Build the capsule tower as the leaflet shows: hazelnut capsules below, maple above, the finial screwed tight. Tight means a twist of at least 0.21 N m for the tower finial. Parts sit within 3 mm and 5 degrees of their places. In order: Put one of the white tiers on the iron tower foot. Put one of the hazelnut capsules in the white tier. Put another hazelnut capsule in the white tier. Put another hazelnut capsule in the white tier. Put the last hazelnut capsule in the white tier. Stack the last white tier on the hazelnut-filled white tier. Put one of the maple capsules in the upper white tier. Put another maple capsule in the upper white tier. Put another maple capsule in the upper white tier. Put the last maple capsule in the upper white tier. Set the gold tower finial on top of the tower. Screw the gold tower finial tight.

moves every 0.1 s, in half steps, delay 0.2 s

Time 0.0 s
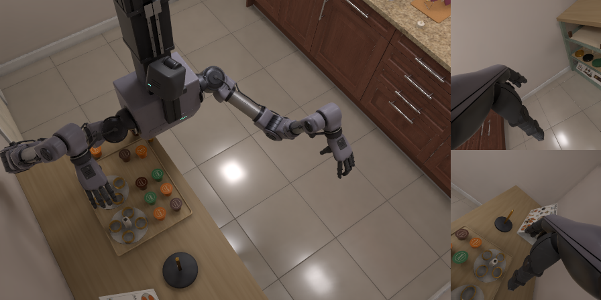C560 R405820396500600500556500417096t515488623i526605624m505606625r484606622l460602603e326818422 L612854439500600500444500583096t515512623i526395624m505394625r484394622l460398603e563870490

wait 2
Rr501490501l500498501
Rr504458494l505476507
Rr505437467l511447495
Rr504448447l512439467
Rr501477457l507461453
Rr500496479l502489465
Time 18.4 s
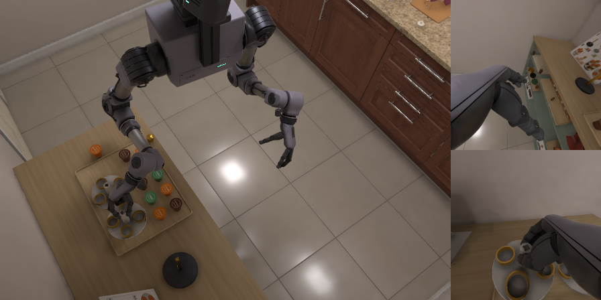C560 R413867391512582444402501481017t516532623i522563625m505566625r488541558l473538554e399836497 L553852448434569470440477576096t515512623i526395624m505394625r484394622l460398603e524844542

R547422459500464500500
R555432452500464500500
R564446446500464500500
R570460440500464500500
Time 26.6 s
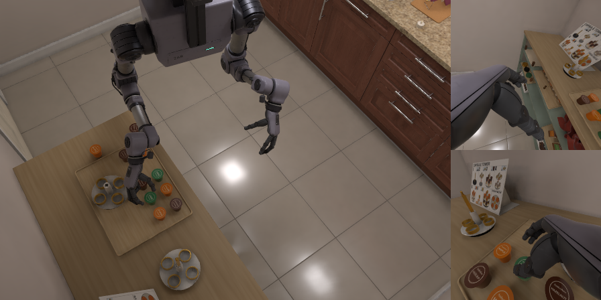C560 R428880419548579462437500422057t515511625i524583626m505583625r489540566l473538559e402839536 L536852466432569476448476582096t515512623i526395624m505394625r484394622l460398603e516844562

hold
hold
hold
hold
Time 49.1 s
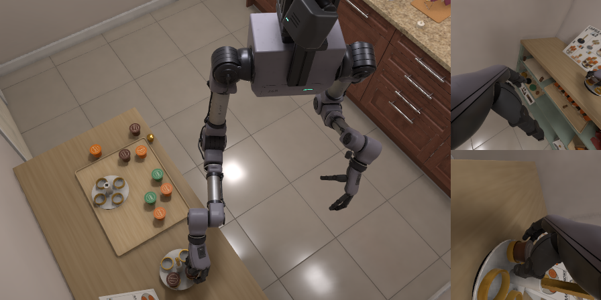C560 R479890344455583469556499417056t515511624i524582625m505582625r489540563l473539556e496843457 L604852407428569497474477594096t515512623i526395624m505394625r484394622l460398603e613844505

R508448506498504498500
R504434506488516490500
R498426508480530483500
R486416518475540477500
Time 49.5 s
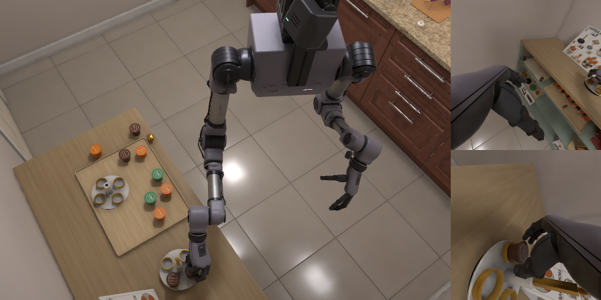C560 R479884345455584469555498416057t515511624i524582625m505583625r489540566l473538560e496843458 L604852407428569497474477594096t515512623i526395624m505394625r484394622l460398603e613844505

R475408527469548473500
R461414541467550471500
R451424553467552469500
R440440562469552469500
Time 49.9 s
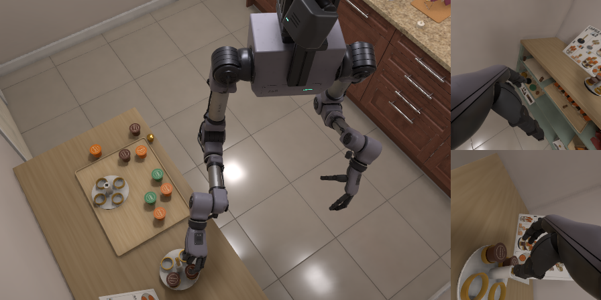C560 R477866348459584465528475407057t515511624i524582625m505583625r489540566l473538560e495844466 L604852407428569497474477594096t515512623i526395624m505394625r484394622l460398603e613844505

R434454570471552469500
R430468574473552469500
R428478576473552467500
R426486578473552467500
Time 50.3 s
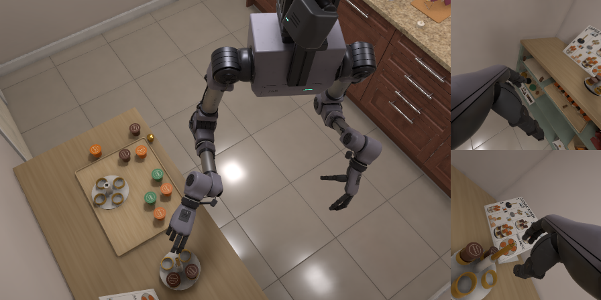C560 R465852361465585460483452414057t515511624i524582625m505583625r489540566l473538560e484843480 L604852407428569497474477594096t515512623i526395624m505394625r484394622l460398603e613845505

R426494578475552467500
R426500580475552465500
R426504580477552465500
R424512580477554463500
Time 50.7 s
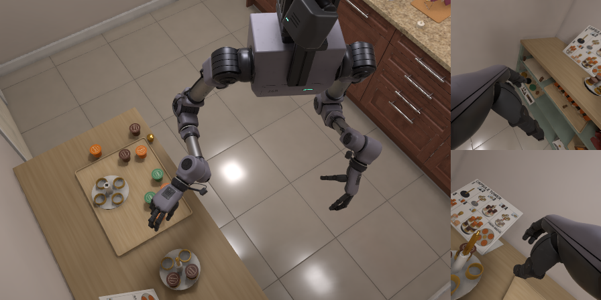C560 R450849378470584455441447439057t515511624i524582625m505583625r489540566l473538560e466834495 L604852407428569497474477594096t515512623i526395624m505394625r484394622l460398603e613845505

R426522576479552463500
R430538574479552461500
R436554566481552461500
R448574555483552462500
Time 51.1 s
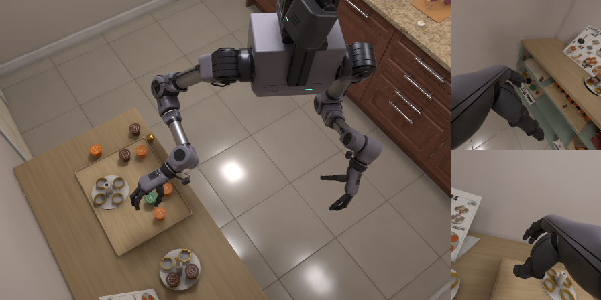C560 R435851395475583450411460477057t515511624i524582625m505583625r489540566l473538560e447816504 L604852407428569497474477594096t515512623i526395624m505394625r484394622l460398603e613845505

R461586539485548462500
R479578523489540468500
R490562512491532474500
R498534504494518486500
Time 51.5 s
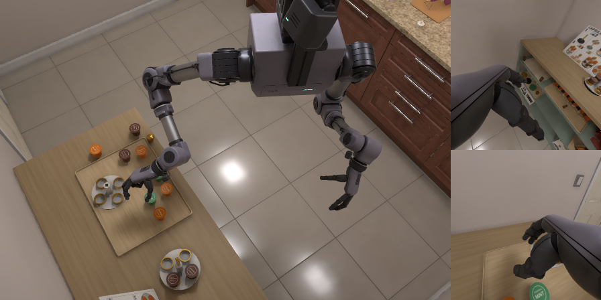C560 R424866407480582446402487517057t515511624i524582625m505583625r489540566l473538560e443811506 L604852407428569497474477594096t515512623i526395624m505394625r484394622l460398603e613844505

R498512502
hold
hold
hold
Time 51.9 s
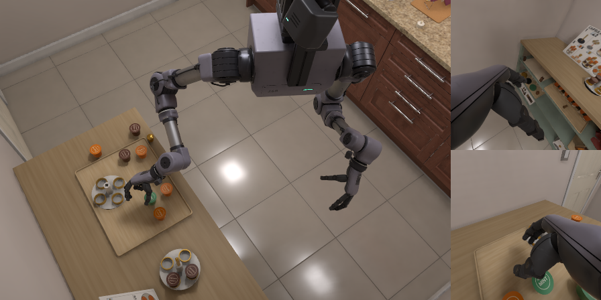C560 R423875409482582445405500532057t515511624i524582625m505583625r489540566l473538560e448817505 L604852407428569497474477594096t515512623i526395624m505394625r484394622l460398603e613844505

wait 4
B497499496
B489496482
R498500502 B479493464
B470491450
B466490442
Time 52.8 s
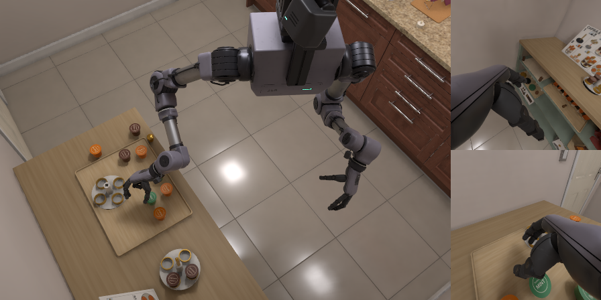C560 R421874413481582446406500533057t515511624i524582625m505583625r489540566l473538560e448817510 L602852407428569498476477594096t515512623i526395624m505394625r484394622l460398603e613845506

B466490441
B470492449
B479494464
B489497481
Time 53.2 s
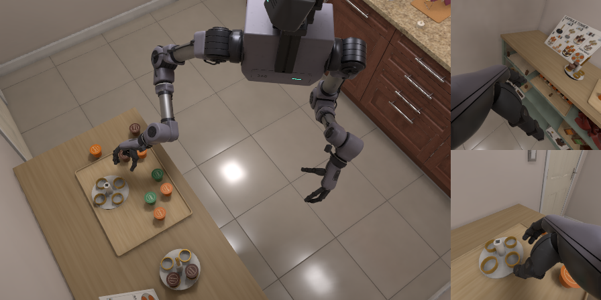C560 R404874452472582450413500548057t515511624i524582625m505583625r489540566l473538560e447817542 L582852417429569511492476597096t515512623i526395624m505394625r484394622l460398603e609845511

hold
hold
hold
hold
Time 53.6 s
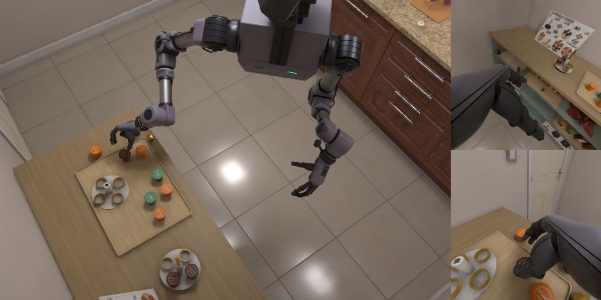C560 R400874469469582452416500554057t515511624i524582625m505583625r489540566l473538560e449817556 L575852421430569516498477597096t515512623i526395624m505394625r484394622l460398603e608844514

hold
hold
R502520504
R502540508
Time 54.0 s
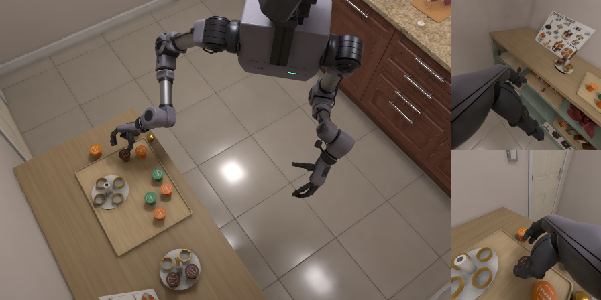C560 R400874468469582452416500554057t515511624i524582625m505583625r489540566l473538560e449817555 L575852421430569515498477597096t515512623i526395624m505394625r484394622l460398603e608844513

R504554506500502500500
R500556502500502500500
R500552500
R500544502
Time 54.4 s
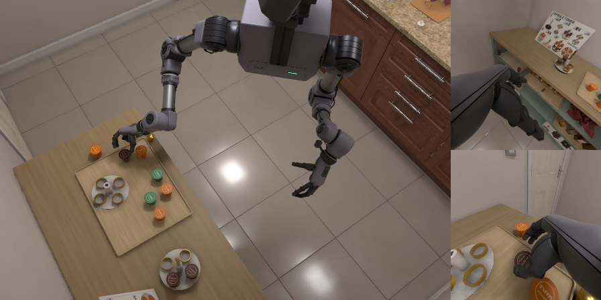C560 R400883469468582452417500555057t515511624i524582625m505583625r489540566l473538560e455823555 L575852421430569515498477597096t515512623i526395624m505394625r484394622l460398603e608844513

R500536502
R500528500
R500516500
hold
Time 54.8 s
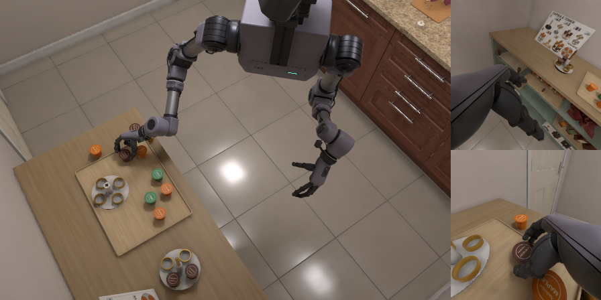C560 R400893469468582452416500555057t515511624i524582625m505583625r489540566l473538560e461829551 L575852421430569515498477597096t515512623i526395624m505394625r484394622l460398603e608844513

hold
hold
R500500500
hold
R502500498
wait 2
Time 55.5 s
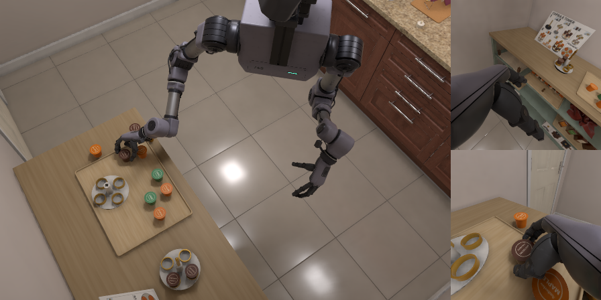C560 R400894469468582452417500555057t515511624i524582625m505583625r489540566l473538560e463830551 L575852421430569515498477597096t515512623i526395624m505394625r484394622l460398603e608844513

hold
Rt500502500i500498500m500498500
Rt500506500i500495500m500495500
Rt500509500i499492500m500492500
Rt500511500i499490500m500490500
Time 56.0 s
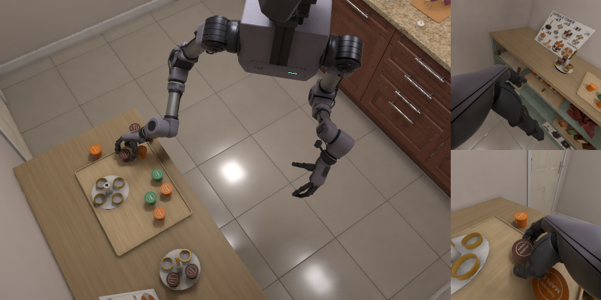C560 R400894469468582452417500555055t515511624i524582625m505582625r489540566l473538560e463830551 L575852421430569515498477597096t515512623i526395624m505394625r484394622l460398603e608844513

Rt500511500i499490500m500489500
Rt501502500i500499500m500499500
Rt501507499i500498499m500499499r500500498l500500498
Rt502513497i500495498m500497498r500500497
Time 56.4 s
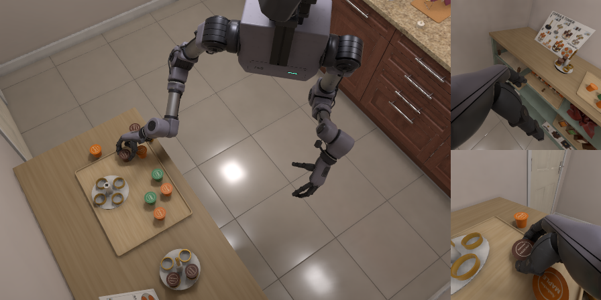C560 R400894469468582452417500555038t514519625i523573626m505572626r489540566l473538560e463830551 L575852421430569515498477597096t515512623i526395624m505394625r484394622l460398603e608844513

R500498500t501513497l500500497
R500478500t501514497i499491499m500493498r500500497
R498454498500498500500r500500497l500500498
R498434490500486500500l500500498
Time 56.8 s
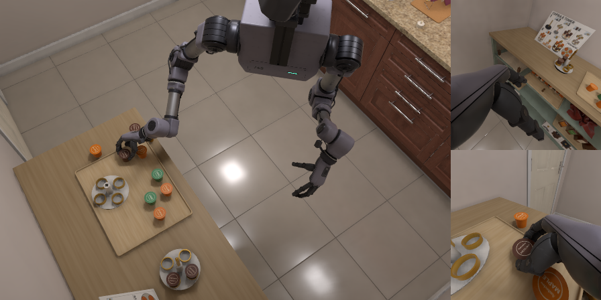C560 R400893469468582452417500555037t515522624i523574625m505573625r489540563l473538557e463830551 L575852421430569515498477597096t515512623i526395624m505394625r484394622l460398603e608844513

R501426476502472498500r500500497l500500498
R503434450502462498500
R506450424502460498500r500501497l500501498
R510472410502460500500
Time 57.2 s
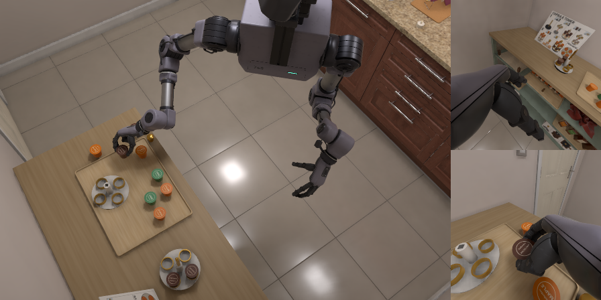C560 R401879465476582449409500543036t515521624i523573625m505573625r489540560l473538555e453820556 L575852421429569516498477597096t515512623i526395624m505394625r484394622l460398603e608844513

R511486408502460500500
R508496420500466500500r500501498l500501498
R506498440500476500500
R503502468500486500500
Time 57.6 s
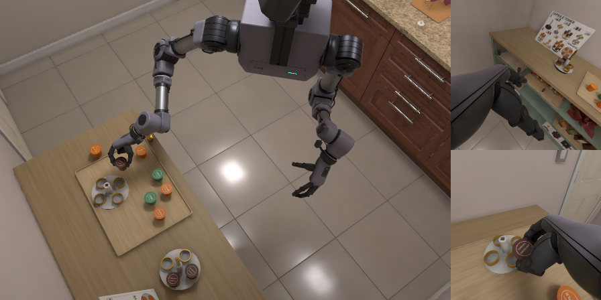C560 R403874446492583445401500514036t515521624i523573625m505573625r488541557l473539553e447820549 L575852421430569515498477597096t515512623i526395624m505394625r484394622l460398603e608844513

R500502490
hold
hold
B501501501
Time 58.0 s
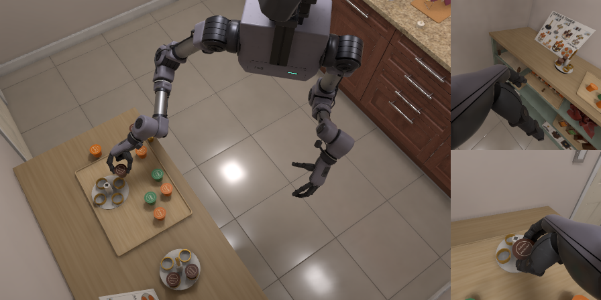C560 R403874440497583445400500505036t515521624i523573625m505573625r488542556l472540551e449823544 L575852421430569515498477597096t515512623i526395624m505394625r484394622l460398603e608844513

B507505511
B517513528
B528521545
B535527556
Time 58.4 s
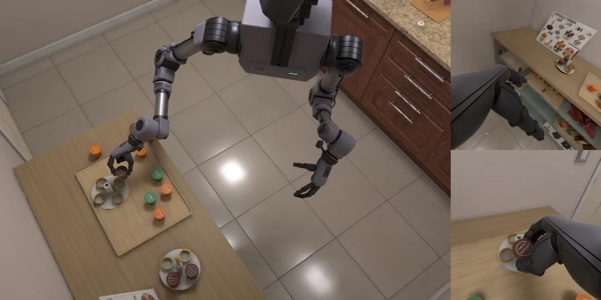C560 R406874435498583445400500503036t515521624i523573625m505573625r488542556l472540551e449823542 L578852420429569514496476597096t515512623i526395624m505394625r484394622l460398603e609844513

B536529559
B534528558
B527522545
B517514529
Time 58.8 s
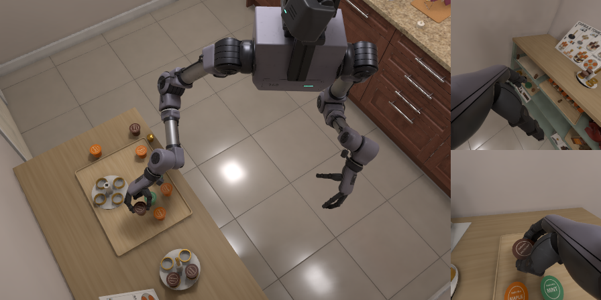C560 R431874394507583445401500487036t515521624i523573625m505573625r488542556l472540551e455823510 L603852407428569502480477595096t515512623i526395624m505394625r484394622l460398603e617844506

hold
hold
hold
hold
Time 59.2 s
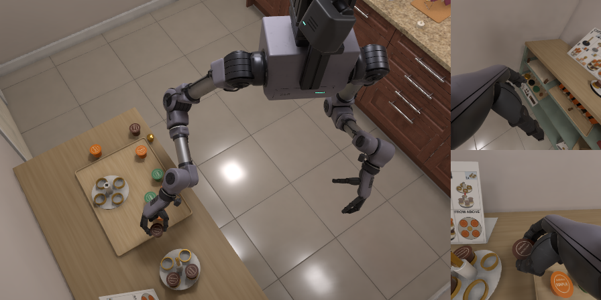C560 R444874378511583446402500480036t515521624i523573625m505573625r488542556l472540551e461824491 L615852404428569497473477593096t515512623i526395624m505394625r484394622l460398603e623844502

hold
hold
R509500480
R517500456
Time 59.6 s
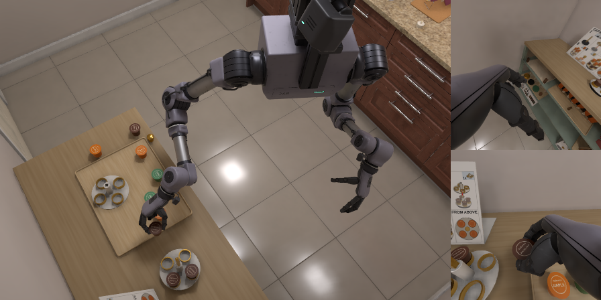C560 R443874379511583446402500480036t515521624i523573625m505573625r488542556l472540551e460823492 L614852405428569497473477593096t515512623i526395624m505394625r484394622l460398603e623844503

R528500433
R532502423
R534510419498502500500
R532520423
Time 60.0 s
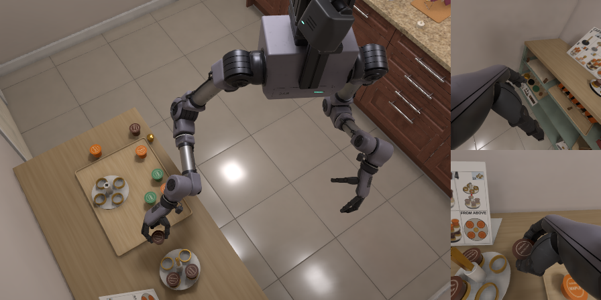C560 R448874368511583446402500479036t515521624i523573625m505573625r488542556l472540551e468831484 L614852405428569497473477593096t515512623i526395624m505394625r484394622l460398603e622844503

R526536443
R517546462500500498500
R506540484
R500526496498500500500
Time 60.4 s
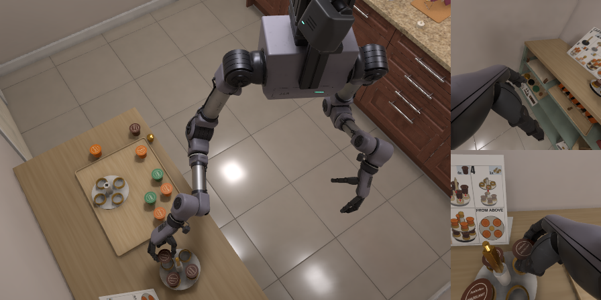C560 R454880353512583445402500480036t515521624i523573625m505573625r488542556l472540551e483839467 L614852404428569497473477593096t515512623i526395624m505394625r484394622l460398603e622844503

R500520500
R500520502
R500520500
R500518500
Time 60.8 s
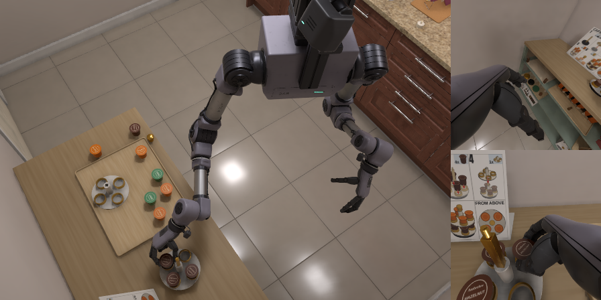C560 R454886352512582445402501480036t515521624i523573625m505573625r488542556l472540551e487840464 L614852405428569497473477593096t515512623i526395624m505394625r484394622l460398603e623844503

R500516500
R498510500
hold
R500502502
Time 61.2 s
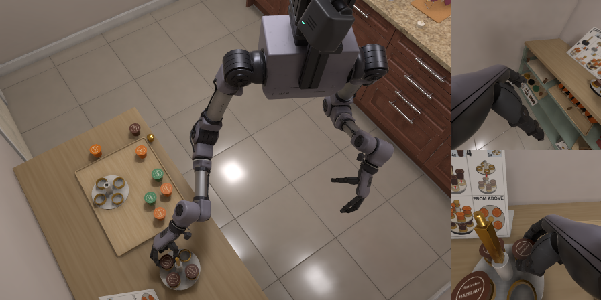C560 R454889352512582444402501480036t515521624i523573625m505573625r488542556l472540551e488840464 L614852405428569497473477593096t515512623i526395624m505394625r484394622l460398603e623844503

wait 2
Rt500507499i500496499m500497500
Rt500501500i500499500m500499500
Rt500499500i500501500m500501500
hold
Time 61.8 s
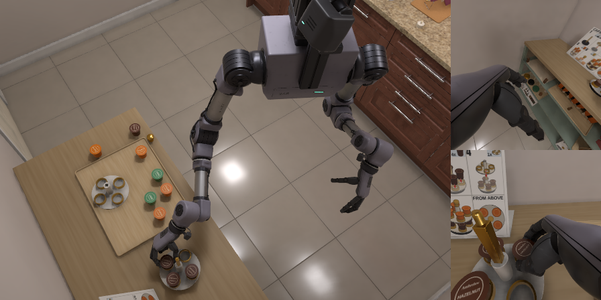C560 R454889352512582444402501480037t514520624i523573625m505572625r488542556l472540551e488840464 L614852404428569497473477593096t515512623i526395624m505394625r484394622l460398603e623844503

Rt501500500i500501500m500502500
R500502500t500499500i500502500m500502500
Rt500496500i501505500m500506501r500500501
Rt500491500i501509500m500512501r500499505l500499504
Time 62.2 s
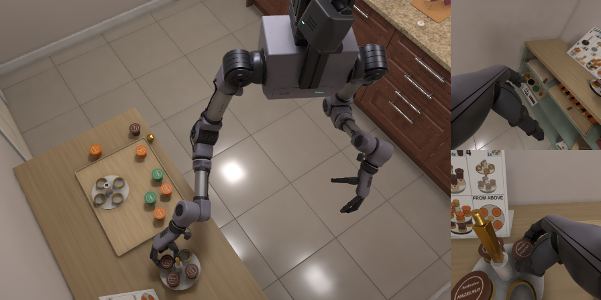C560 R454890352512582444402501480040t515518624i523574625m505573624r488542556l472540551e488840464 L614852405428569497473477593096t515512623i526395624m505394625r484394622l460398603e623844503

Rt500493500m500514501r500497506l501498505
Rm500505500r500498507l501498506
Ri500501500r500499505l500499504
Rm500497500r500500504l500500503
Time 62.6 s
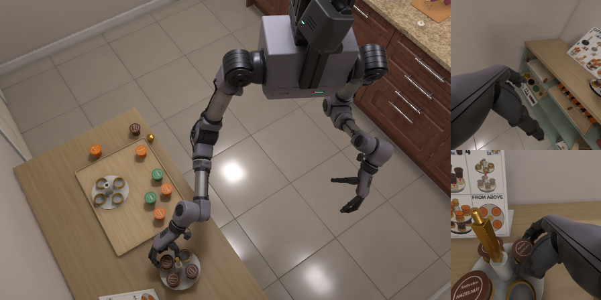C560 R454890352512582445402501480058t515511624i524582625m505585625r489540561l473538555e488840464 L614852405428569497473477593096t515512623i526395624m505394625r484394622l460398603e623845503

R500484504
R498456510500502500500m500499500
R481446529500512500500
R460456555496526500500
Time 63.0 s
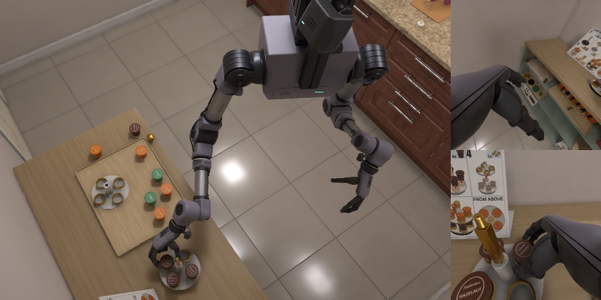C560 R454887353512582444402501480057t515510624i524583625m505583625r489540565l473538559e488840464 L614852405428569497473477593096t515512623i526395624m505394625r484394622l460398603e623844503

R444474578494534502500
R438490586494538502500
R440498580496536500500
R452500565496528500500
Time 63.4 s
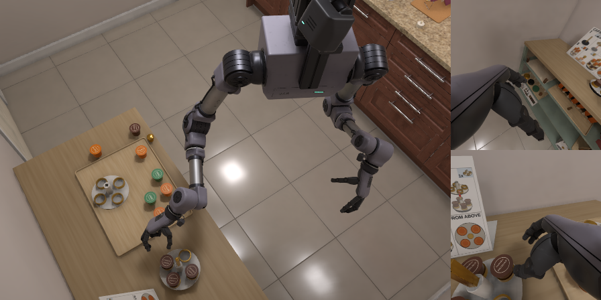C560 R445879366500581441400500500057t515510624i524583625m505583625r489540566l473538559e480838474 L614852405428569497473477593096t515512623i526395624m505394625r484394622l460398603e623845503

R467500543498520502500
R486500518
R498500502500502500500
hold
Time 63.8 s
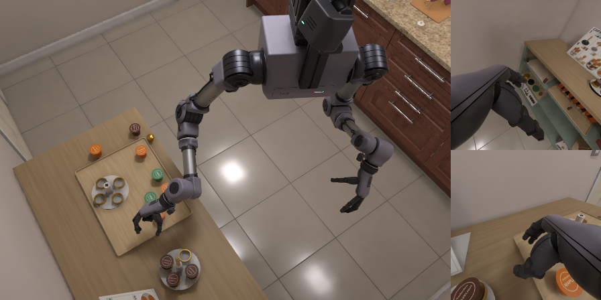C560 R435879378488579440402499519057t515510624i524583625m505583625r489540566l473538559e473834483 L614852405428569497473477593096t515512623i526395624m505394625r484394622l460398603e623844503

hold
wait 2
R498502502
hold
hold
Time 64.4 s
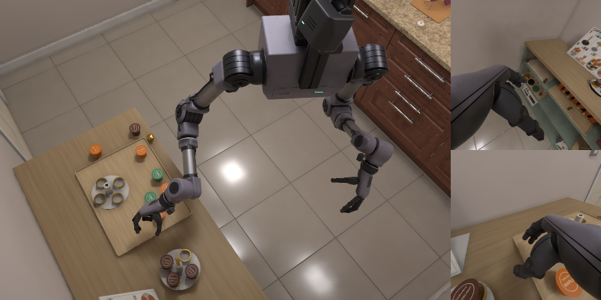C560 R435879378488579440402500519057t515510624i524583625m505583625r489540566l473538559e472834483 L614852405428569497473477593096t515512623i526395624m505394625r484394622l460398603e623844503

hold
B499500499
B495500492
B488501479
B479502464
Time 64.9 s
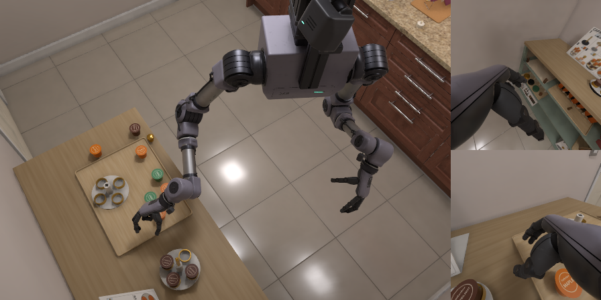C560 R435879379488579440402500519057t515510624i524583625m505583625r489540566l473538559e472834484 L614852405428569497474477594096t515512623i526395624m505394625r484394622l460398603e623844503

B471502451
R500500504 B465503441
B461504433
B459505428
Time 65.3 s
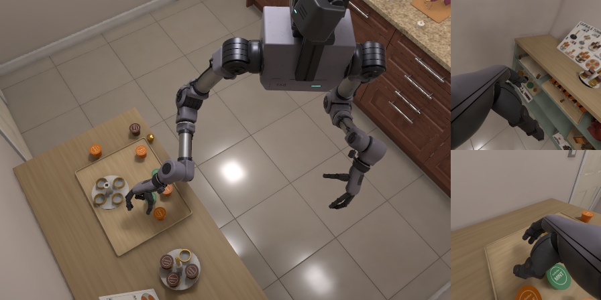C560 R423879406481579442405500530057t515510624i524583625m505583625r489540566l473538559e472834501 L604852410428569505485477596096t515512623i526395624m505394625r484394622l460398603e624845506

B458505427
B460505431
B463504436
B468504444
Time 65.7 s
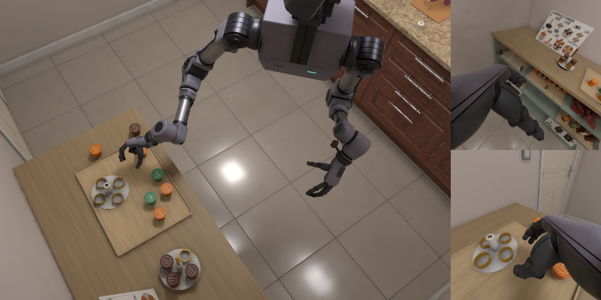C560 R409879459469579447413500550057t515510624i524583625m505583625r489540566l473538559e478833541 L587852424431569521506476597096t515512623i526395624m505394625r484394622l460398603e627845512

B474503455
B481502467
B490501482
hold
